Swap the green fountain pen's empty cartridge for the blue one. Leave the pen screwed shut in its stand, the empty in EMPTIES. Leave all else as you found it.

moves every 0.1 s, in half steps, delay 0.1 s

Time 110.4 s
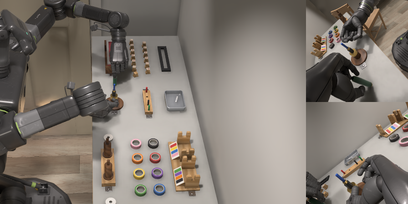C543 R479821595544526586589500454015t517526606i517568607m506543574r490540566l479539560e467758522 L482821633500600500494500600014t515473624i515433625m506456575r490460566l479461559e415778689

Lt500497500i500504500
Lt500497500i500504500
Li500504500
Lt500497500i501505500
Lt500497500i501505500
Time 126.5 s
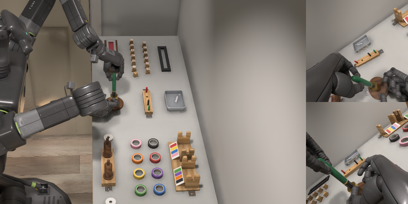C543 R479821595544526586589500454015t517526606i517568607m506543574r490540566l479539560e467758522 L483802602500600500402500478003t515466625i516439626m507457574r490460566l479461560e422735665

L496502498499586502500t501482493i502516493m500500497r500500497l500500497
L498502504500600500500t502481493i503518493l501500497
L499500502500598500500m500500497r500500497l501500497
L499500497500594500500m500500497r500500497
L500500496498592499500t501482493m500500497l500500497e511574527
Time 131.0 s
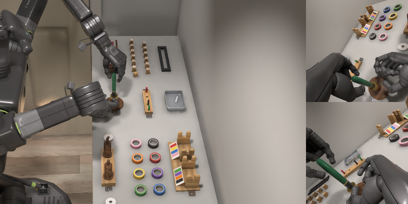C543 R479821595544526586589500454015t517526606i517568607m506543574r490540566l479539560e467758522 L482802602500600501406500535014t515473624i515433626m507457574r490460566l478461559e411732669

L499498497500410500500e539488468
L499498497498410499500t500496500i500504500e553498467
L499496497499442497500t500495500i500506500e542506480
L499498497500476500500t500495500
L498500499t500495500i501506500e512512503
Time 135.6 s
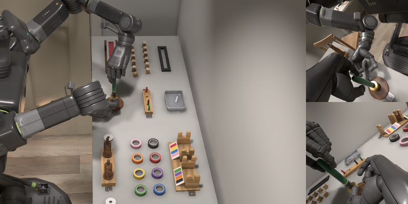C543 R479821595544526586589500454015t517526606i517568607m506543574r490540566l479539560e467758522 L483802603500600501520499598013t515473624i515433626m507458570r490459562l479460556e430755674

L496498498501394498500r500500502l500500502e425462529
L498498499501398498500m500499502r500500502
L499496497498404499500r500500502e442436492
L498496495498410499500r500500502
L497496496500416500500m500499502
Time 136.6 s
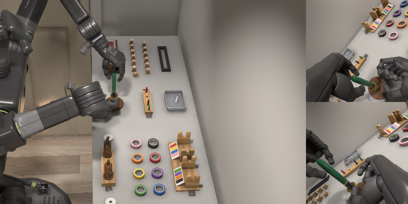C543 R479821595544526586589500454015t517526606i517568607m506543574r490540566l479539560e467758522 L482802603499600500401499514014t515473624i515432626m506456574r490460566l478461559e415731666

L499496497501442498500t500496500i501506500e542506480
L499498497500476500500t500496500
L498500499500494500500t499496500i500506500e514512504
L496502498500498500500t499497500i500506500e512516508
L497502496500498500500t500496500i501506500e512516508
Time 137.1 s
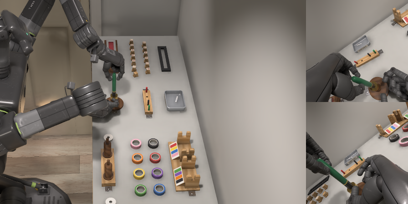C543 R479821595544526586589500454015t517526606i517568607m506543574r490540566l479539560e467758523 L483802603500600500402500479006t515469624i516439626m506456575r490460566l478461559e421733664

L497502496500508500500t500499500i500502499e509526518
L499500497500544500500t501492498i501508497m500500498r500500499l500500499e494550550
L498502499499582502500t501485495i502515494m500500497r500500497l501500497
L497500501500596500500t502481493i503518493
L498498499500594500500m500500497r500500497
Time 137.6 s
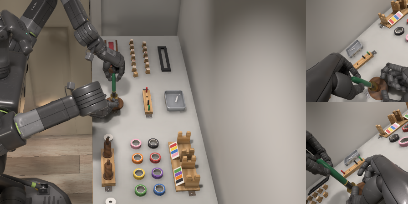C543 R479821595544526586589500454015t517526606i517568607m506543574r490540566l479539560e467758523 L482803602500600500401499517003t515467624i516442625m506456573r490460564l479461558e419747676

L499498497500590500500i503518493m500500497r500500497l501500498
L500498496498592499500m500500497l500500498e512580530
L499498497498594499500m500500497r500500497l500500498e532596522
L499498502500600500500t501483494m500500497r500500497l500500498e547586504
L498498499500604500500
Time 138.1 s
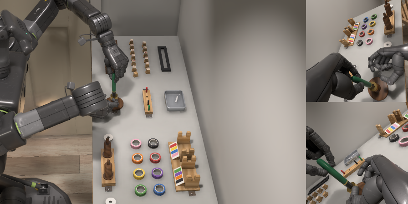C543 R479821595544526586589500454015t517526606i517568607m506543574r490540566l479539560e467758522 L482803602500600500446500584003t516467624i516442625m506456569r490460560l479460555e424766682

L497498496500608500500m500500497r500499497l500499498
L497498496501610498500
L499498497501612498500e573512444
L499498497500612500500m500500497r500499499l500499499
L499498497500612500500e567490428
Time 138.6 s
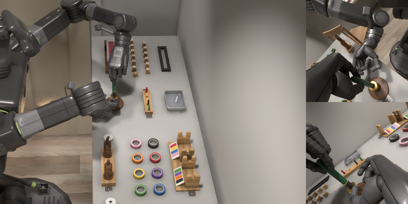C543 R479821595544526586589500454015t517526606i517568607m506543574r490540566l479539560e467758522 L482803603500600500539500592003t516467624i516442625m507456565r490459557l478459552e442772670

L499498497500610500500
L499498497503600499500m500499499r499499499l500499499e551490429
L499500497503592499500e534468437
L499498497504588497500e514416438
L499498497504590497500e496382429
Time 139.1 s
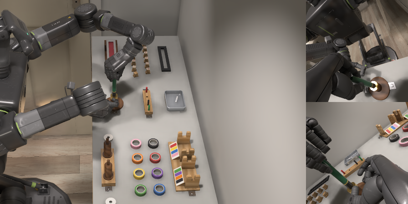C543 R479821595544526586589500454015t517526606i517568607m506543574r490540566l479539560e467758523 L483803602500600499597501525003t516467624i516442625m507455563r490458556l478458551e452763653

L498498499501584498500e489390429
L498498499500554500500t500484495i503517494r500499500
L498498499500522500500t499490497i502511496
Lt499493498i501509497e500496496
hold
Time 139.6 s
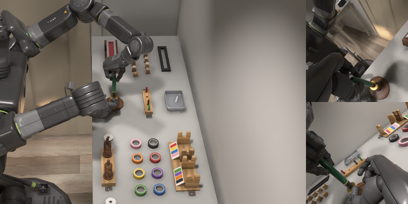C543 R479821595544526586589500454015t517526606i517568607m506543574r490540566l479539560e467758523 L482803602500600500597500476004t515467624i516442625m507455563r490457556l478458551e451749644

hold
Li501508498
hold
L499496497t500496499i501504499
L499494497t500501500i500500499
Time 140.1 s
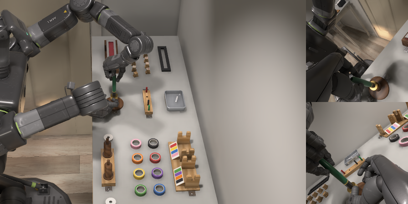C543 R479821595544526586589500454015t517526606i517568607m506543574r490540566l479539560e467758523 L482803602500600500597500477005t515468624i516442626m507455563r490457556l478458551e451748643

L499494497500474500500i500499500
L498496499500432500500t500502500i500499500e485498526
L497498501500402500500t500502500i500498500
L497496501500392500500t500503500i499498500e469512567
L496496498500392500500t500505500i499493500m500502503r500502503l501502502e467538584
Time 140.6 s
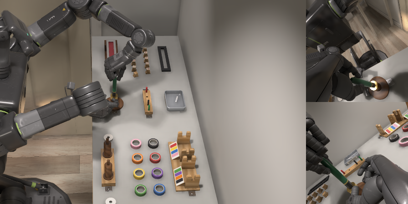C543 R479821595544526586589500454015t517526606i517568607m506543574r490540566l479539560e467758523 L483802602500600500593500536009t515471624i516439626m507454563r490457556l478458551e446749652

L496498498500392500500t500503500m500501503r500503504l500501503e459558596
L498500499500390500500m500500506r500502506l501502506
L499496497499388497500m500500504l500501503
L497494496499390497500m500502505l501502504e421490565
L496496498498392499500m500502504r500500502l501501503
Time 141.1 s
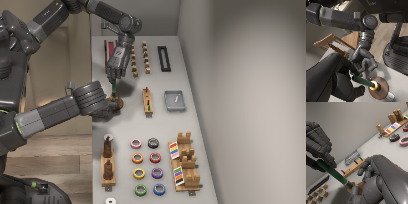C543 R479821595544526586589500454015t517526606i517568607m506543574r490540566l479539560e467758523 L483802602500600501521499598014t515474624i515433626m507456569r490460562l478460556e432756673

L499498497500392500500m499500505r500500502e422470539
L499498497500394500500r500500502
L497496496501402498500m500500502r500500502l500500501e438446504
L497498496498408499500m500500501r500500502l500500501
L497498496498414499500e457420464
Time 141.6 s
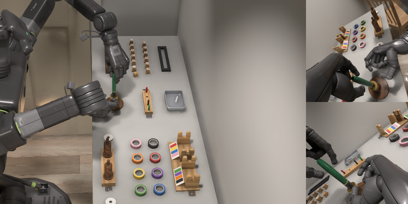C543 R479821595544526586589500454015t517526606i517568607m506543574r490540566l479539560e467758523 L483802603500600500435500576014t515474624i515433626m506457574r490460565l479461559e415744677

L497498496500418500500e470424455
L499496497500422500500e487446461
L499498497500422500500e510472469
L500498500500416500500e529486472
L499498497500406500500i500502500e552494465
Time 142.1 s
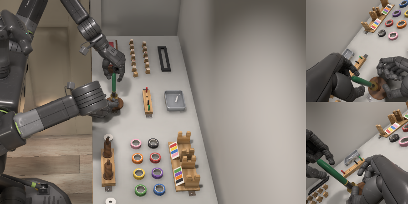C543 R479821595544526586589500454015t517526606i517568607m506543574r490540566l479539560e467758523 L482803603499600500401499514014t515474624i515433626m506457574r490460566l479461560e413732668

L500496496501424498500t500495500i500506500e551502471
L500496496501460498500i500507500e533508487
Li500507500e516514503
L498500499500496500500t500496500i501507500
L496500498t500496500i501507500e510514507
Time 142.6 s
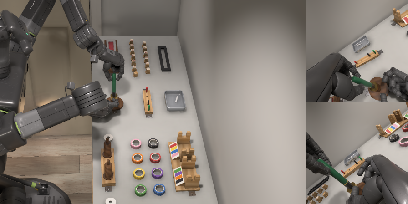C543 R479821595544526586589500454015t517526606i517568607m506543574r490540566l479539560e467758523 L483802603501600500402501479005t515469624i516441626m506457574r490460566l479461560e421733664

L497502496t501500500i500503499e512518508
L497502496499524502500t501489497i502513495m500500499r500500499l500500499e504540535
L498502499499562502500t502478491i504523489m500500497r500500497l501500497
L497500501500588500500t503470487i506528485
L497500501500594500500i505527486m500500497r500500497
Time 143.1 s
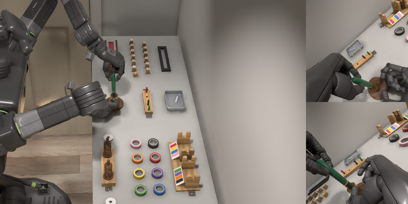C543 R479821595544526586589500454015t517526606i517568607m506543574r490540566l479539560e467758523 L483803602500600500401500515002t515468624i518444625m506457572r490460564l479461557e420745675

L499498497500592500500t504471488i504528486m500500497r500500497l501500497
L500498496500590500500m500500497e502568534
L499498497500592500500m500500497r500500497e521584525
L498498499500596500500m500500497r500499497l500500498e533584515
L497500501498598499500
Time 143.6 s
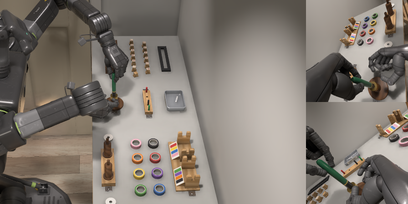C543 R479821595544526586589500454015t517526606i517568607m506543574r490540566l479539560e467758522 L483803602500600501444499583002t515468624i516444625m506457567r490460560l479461554e422764682

L498498499498600499500m500500497r500499497l500499498
L499498497500602500500e557518467
L500498496501602498500
L499498497501600498500m500499498r500499499l500499499
L496500498502602501500e568504439
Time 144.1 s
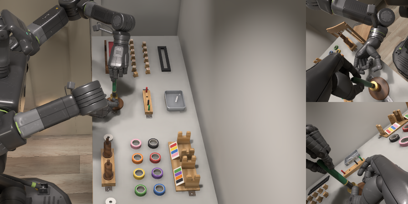C543 R479821595544526586589500454015t517526606i517568607m506543574r490540566l479539560e467758523 L483803602500600500531500595003t515468624i516444625m506456564r490459557l479460552e437770674

L499498497502588501500
L499498497501552498500t502471488m500499499r499499499l500499499
L498498499501518498500
hold
Lt499473489
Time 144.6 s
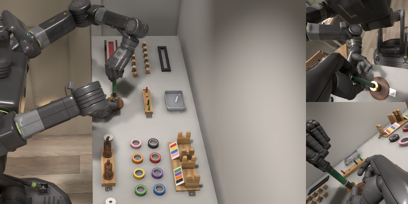C543 R479821595544526586589500454015t517526606i517568607m506543574r490540566l479539560e467758523 L482803602500600499566500575003t519467624i516444626m506455563r490457556l478459551e445770666

L499498497t497481493i504521491m500500499r500499499
L499498497502510501500t496488496i503514495l500499500
L499498497500536500500t496487496
L499498497500550500500t496484495i503518493
L499498497500536500500t497481493i503521491e519496474
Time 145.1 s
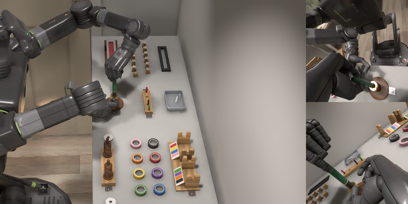C543 R479821595544526586589500454015t517526606i517568607m506543574r490540566l479539560e467758523 L483803603500600499580500560003t518467624i517443626m506455562r490457555l478458550e448771662

Lt497478491i504524489m500500501
Lt497475490i505527487
Lt498473488i506529485
Lt498482493i504520491
Lt500496499i501505499
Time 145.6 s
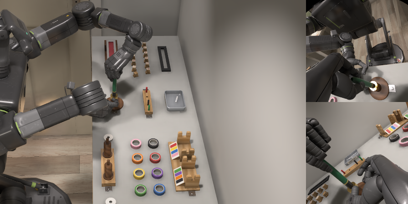C543 R479821595544526586589500454015t517526606i517568607m506543574r490540566l479539560e467758523 L482803603500600499583501555002t518466624i516443626m506455563r490457555l478458550e449770661

Lt500501500i500499500m500500499
Lt500502500i500498500
Lt500502500
Lt500503500i500498500
L497498496t499507500i499491499m500501503r500501502l500501502
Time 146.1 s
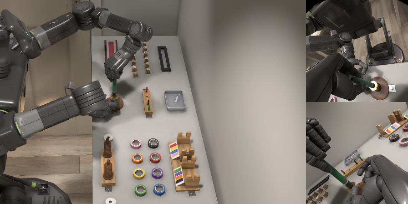C543 R479821595544526586589500454015t517526606i517568607m506543574r490540566l479539560e467758523 L483803603500600500584500555007t519469624i516440626m506455562r490457555l478458550e449770661

Lt497511500i499486499r501504504l500501503
Lt497508500i499490499m500501508r500501505l500502504
Lt498503500m500501504r500503505l501502506
R498494495e504504491 L499494497t499499500m500500506r500500506l501501503
R493482486497500501500e509504471 L499482497m500500505l500500503
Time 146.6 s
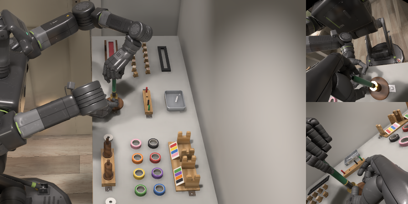C543 R479821595544526586589500454015t517526606i517568607m506543574r490540566l479539560e467758522 L483803602500600500584500555020t516478624i515429625m506456569r490460562l478460557e449770661

R491472476495502502500e511502457 L499464497m500500505r500499503l500500502
R491462467491504505500e506490450 L496446498m500500502r500500502e501490494
R490456464490506506500e498474453 L496434503501492498500m500500502e498470495
R490454464489508506500 L495430515503468499500e477462516
R489456466489508506500t500496500i500504500 L494434531502444501500t499506500i500495500l501500501
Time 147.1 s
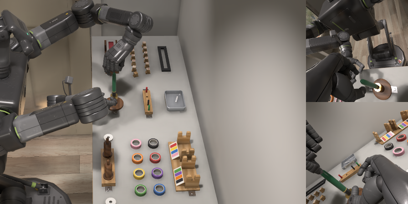C543 R477812587546535581587500450015t517526606i517568607m506543574r490540566l479539560e467753511 L482789604500600500578499563020t516477624i515429625m507457574r490460566l478460559e447764661

R490460469490506506500t499490500i499510500 L494450546500430500500t499511500i500490500
R491464472493504506500t498485507i498514507 L493466552498426499500t499516500i500485500l501501501e434492566
R492470474494502504500t498484513i498514514 L494478550498436499500t500513500i500488500e437498559
R494476480t499490512 L494482541500454500500e453496540
R497486488497502501500i500506507 L496490522500476500500e475498519
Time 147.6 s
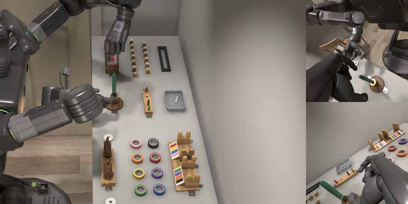C543 R475804580547542577585500448041t515508618i515586620m506543574r490540566l479539560e464745502 L481781616500600500532500595044t515493624i515413625m507456575r490460566l479461560e433761675

Rt499499502 Le493500506
R499498497t499499501
Rt500498501 L499498497
hold
hold
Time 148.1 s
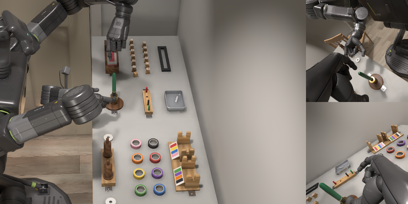C543 R475804580548543577585500447045t515506621i515588622m506543574r490540566l479539560e463745501 L481780617500600500529500596045t515495624i515412625m507456575r490460566l479461560e432761676

hold
hold
hold
hold
hold
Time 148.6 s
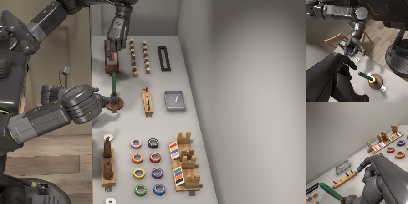C543 R475804580548543577585500447045t515506621i515588622m506543574r490540566l479539560e463745501 L481780617500600500529500596045t515495624i515412625m507456575r490460566l479461560e432762676

hold
hold
hold
hold
hold
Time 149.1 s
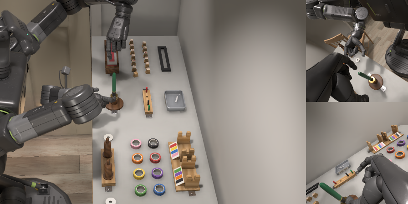C543 R475804580548543577585500447045t515506621i515588622m506543574r490540566l479539560e463745501 L481780617500600500529500596045t515495624i515412625m507456575r490460566l479461560e432762676

done
